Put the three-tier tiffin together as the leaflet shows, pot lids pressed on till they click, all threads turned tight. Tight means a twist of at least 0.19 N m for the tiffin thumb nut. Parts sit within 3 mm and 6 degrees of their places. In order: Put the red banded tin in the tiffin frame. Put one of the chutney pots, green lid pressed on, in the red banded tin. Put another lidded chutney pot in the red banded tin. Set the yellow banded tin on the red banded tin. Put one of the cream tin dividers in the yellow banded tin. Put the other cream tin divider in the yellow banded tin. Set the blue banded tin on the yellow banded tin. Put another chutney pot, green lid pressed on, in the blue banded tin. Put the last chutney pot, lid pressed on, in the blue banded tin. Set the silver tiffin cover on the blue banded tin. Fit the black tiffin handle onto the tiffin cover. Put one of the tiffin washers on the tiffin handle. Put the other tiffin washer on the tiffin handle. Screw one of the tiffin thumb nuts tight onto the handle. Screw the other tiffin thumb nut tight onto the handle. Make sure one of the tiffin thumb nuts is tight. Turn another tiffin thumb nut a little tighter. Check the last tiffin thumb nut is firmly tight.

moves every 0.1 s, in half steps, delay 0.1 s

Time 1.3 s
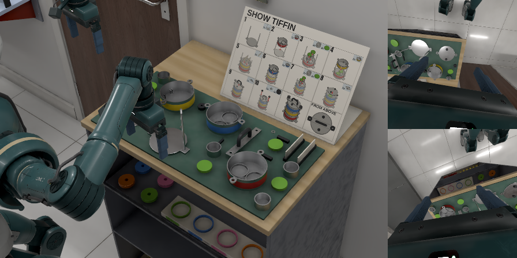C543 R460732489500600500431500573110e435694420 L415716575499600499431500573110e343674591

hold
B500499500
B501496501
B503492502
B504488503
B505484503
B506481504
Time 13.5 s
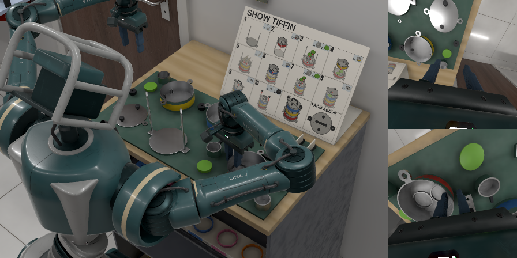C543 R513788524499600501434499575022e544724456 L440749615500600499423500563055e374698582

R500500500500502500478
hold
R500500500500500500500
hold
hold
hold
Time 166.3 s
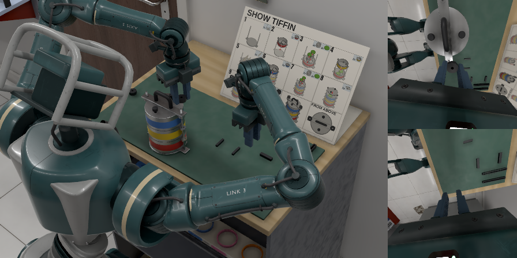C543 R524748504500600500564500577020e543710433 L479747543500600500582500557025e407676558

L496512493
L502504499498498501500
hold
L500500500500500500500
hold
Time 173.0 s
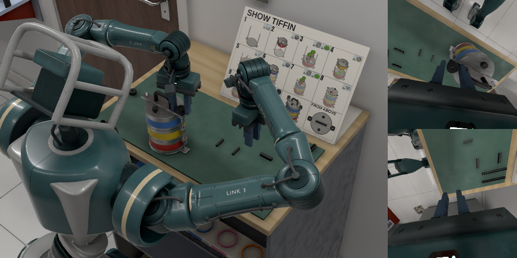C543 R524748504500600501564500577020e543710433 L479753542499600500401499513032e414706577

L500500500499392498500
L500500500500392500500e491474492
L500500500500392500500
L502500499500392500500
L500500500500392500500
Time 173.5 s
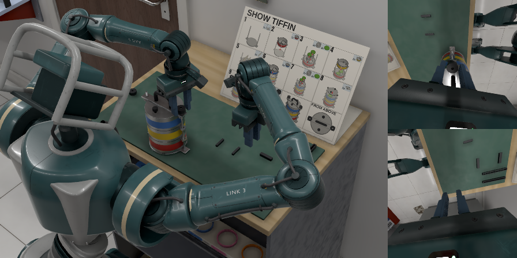C543 R524748504500600501564500577020e543710433 L479753542499600499430498428032e412700575

L500500500500392500500
L500500500500394500500e491468486
L500500500500394500500
L500498500502392499500
L501500502500392500500
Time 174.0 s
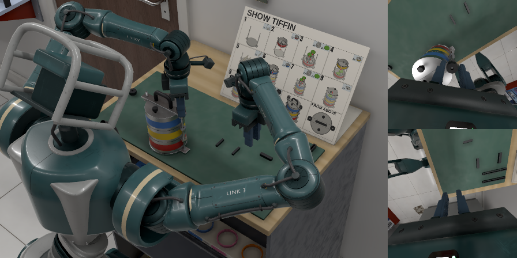C543 R524748504500600501564500577020e543710433 L479753542499600499525499403032e410693572

L500500500500392500500
L500500500500392500500
L500500500500392500500e495466475
L500500500500392500500
L500500500500392500500
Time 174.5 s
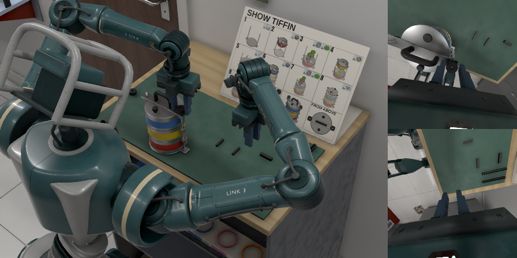C543 R524748504500600500564500577020e543710433 L479753542500600499596500471032e409685566

L500500500500392500500
L500500500500392500500
L498500501500400500482
L498500501500436500500
L500500500500480500500
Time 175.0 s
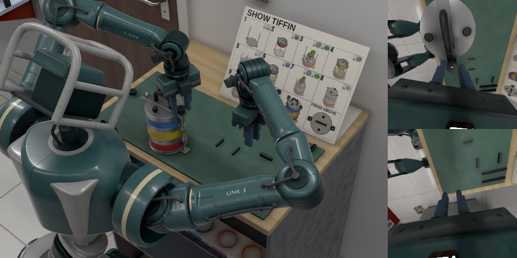C543 R524748504500600501564500577020e543710433 L478753542500600500579501562027e408678559

L500500500500536500500
L502500499500580500500e500518521
L503500500500600500500
L503498500500602500500
L503498500500602500500
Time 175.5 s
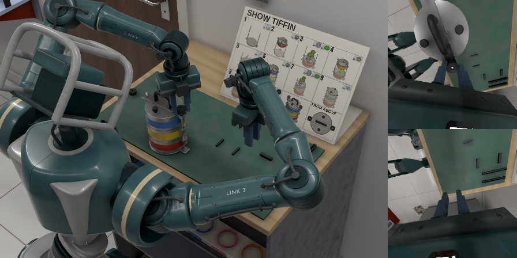C543 R524748504500600501564500577020e543710433 L478753542499600500600501502026e409683565

L503498500500602500500
L502498499500602500500
L502498499500602500500
L502498499500602500500e504526517
L502498499500602500500
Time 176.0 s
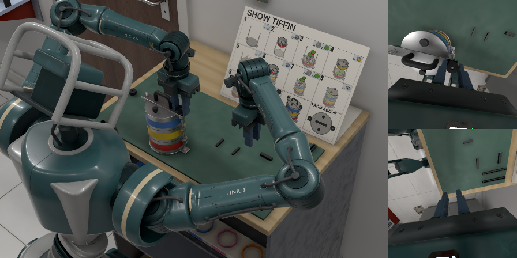C543 R524748504500600501564500577020e543710433 L479753542500600499559500419026e410691571

L502498499500602500500
L502498499500602500500
L502498499500602500500e506522510
L502498499500602500500
L502498499500602500500
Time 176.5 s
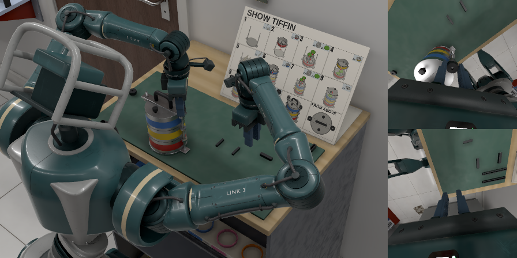C543 R524748504500600501564500577020e543710433 L479753542499600499476499403026e411698575

L502498499500604500500
L502498499500602500500
L502498499500602500500e507518505
L500498500500602500500
L500498500500604500500
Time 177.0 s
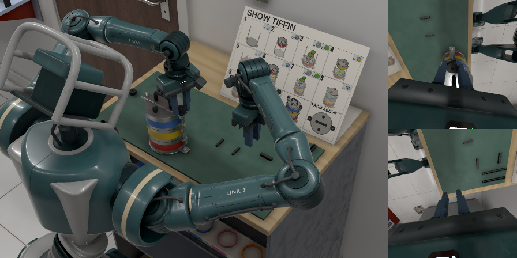C543 R524748504500600500564500577020e543710433 L479753542499600499403499475026e413705577

L500498500500602500500
L500498500500602500500
L500498500500602500500e503512503
L500498500500602500500
L500498500500602500500
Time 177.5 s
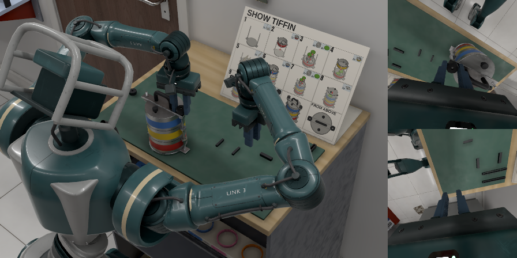C543 R524748504500600501564500577020e543710433 L478753542499600499419500558026e414710578

L500498500500602500500
L500498500500602500500
L500498500500596500500
L500498500502560499500
hold
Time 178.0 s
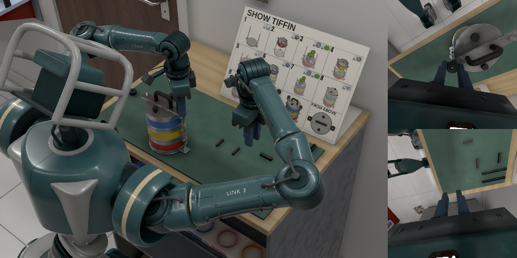C543 R524748504500600501564500577020e543710433 L478754542499600500496500600026e416715579

hold
L500498500500500500500
hold
L500498500500500500510
L500498500500494500506
L500500500500482500500
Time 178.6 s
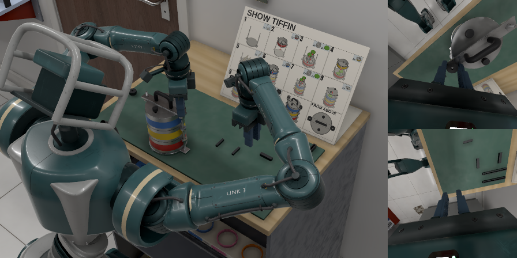C543 R524748504500600501564500577020e543710433 L479753542500600500499500600035e416715579

L500502500500448500500e496486498
L500500500500412500500
L499500498500394500500
L499500498500392500500
L500500500500392500500
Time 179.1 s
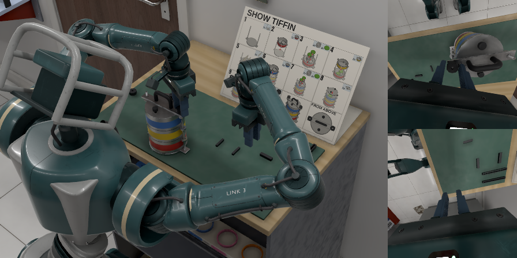C543 R524748504500600501564500577020e543710433 L478753542499600500436500577032e415711579

L500500500500392500500e493476495
L500500500500390500500
L500500500499392498500
L501500502499392498500
L500498500500392500500e494476492
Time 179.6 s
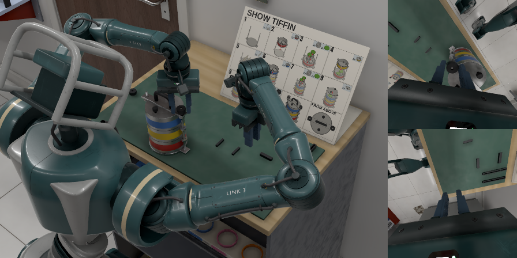C543 R524748504500600501564500577020e543710433 L478753542499600499401499485032e413705577

L502498499500390500500
L502500499500392500500
L500500500500392500500e492474491
L500500500500390500500
L500500500499390498500
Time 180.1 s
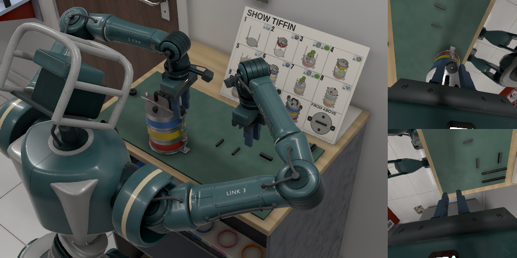C543 R524748504500600500564500577020e543710433 L479753542499600499463499407032e412698575

L501500502499392498500e491472486
L500500500500394500500
L500500500500392500500
L500500500500392500500
L500500500500392500500
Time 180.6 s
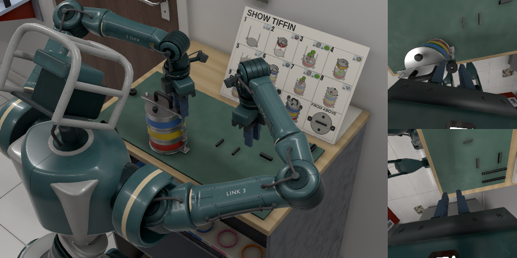C543 R524748504500600501564500577020e543710433 L479753542500600499560499420032e410691571

L500500500500392500500e496466477
L500500500500392500500
L498498501500392500500
L498500501500392500500
L500500500500392500500
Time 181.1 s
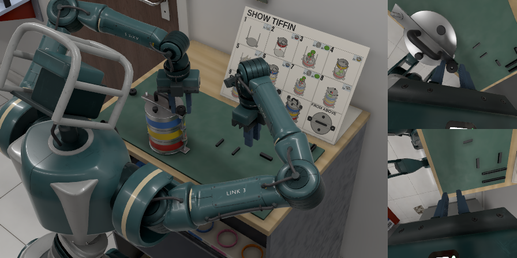C543 R524748504500600500564500577020e543710433 L479753542500600500598500521032e409682564

L500500500500398500482
L500500500500434500500
L500500500500480500500
L500500500500536500500e500506506
L500500500500580500500
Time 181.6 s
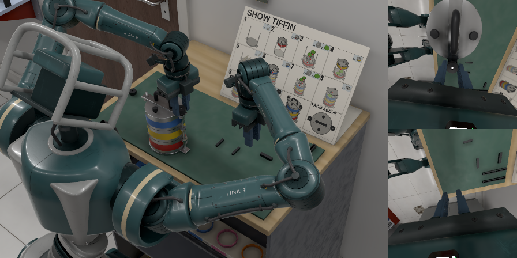C543 R524748504500600500564500577020e543710433 L478753542500600500583500556025e408679561

L500500500500600500500
L500500500500604500500
L502500499500602500500
L502500499500602500500
L502500499500604500500
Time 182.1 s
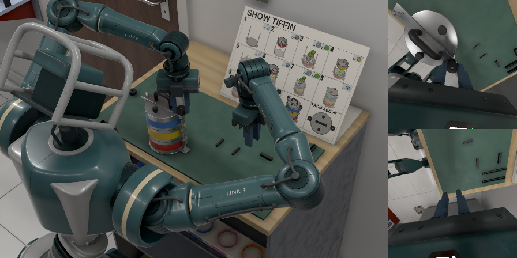C543 R524748504500600501564500577020e543710433 L479753542500600500596500473025e409687568

L502500499500604500500
L502500499500602500500e506522513
L502500499500602500500
L502500499500602500500
L502500499501602502500
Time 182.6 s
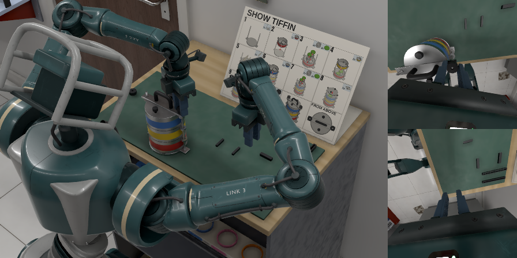C543 R524748504500600501564500577020e543710433 L479754542500600499522499402025e410695573

L502500499501602502500
L502500499500604500500
L502500499500604500500
L502500499500604500500e505518506
L502500499500602500500
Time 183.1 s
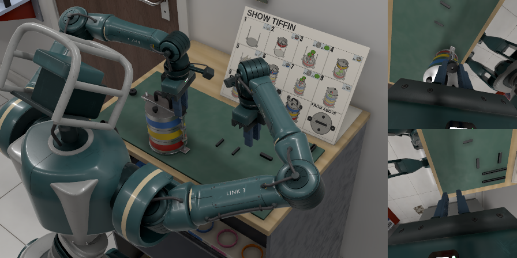C543 R524748504500600500564500577020e543710433 L479754542499600499439499421025e412702576

L500500500500602500500
L500500500500604500500
L500500500500604500500
L500500500500602500500
L500500500500602500500e505514503
